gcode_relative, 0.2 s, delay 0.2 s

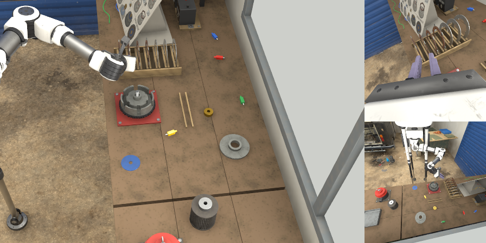R 653 331 961, 12 82 -57, 99 -15 -1, 20. Base. Camera 758 -1023 2274, 6 63 -78, 100 -2 6

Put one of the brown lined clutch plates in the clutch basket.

G91 G1 X-3.3 Y12.6 Z-9.5 A0.2 B0.0 C3.4 S19.9
